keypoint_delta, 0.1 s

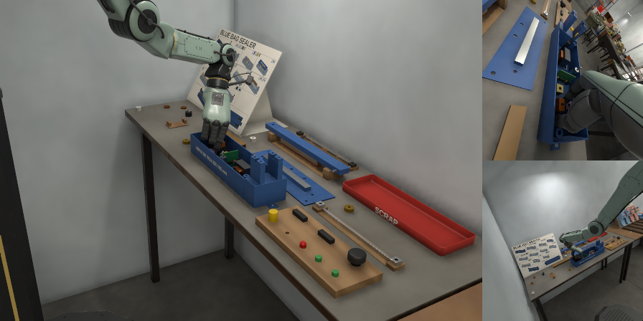R -64 634 1425, -16 98 10, 5 11 -99, 9, tips 20 36 149, 21 77 150, 8 52 89, -13 48 80. Base. Camera 671, 1 43 90, 100 -2 0

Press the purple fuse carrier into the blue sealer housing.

R500502500500499504500500495t500500500i500500501m500500500r500500499
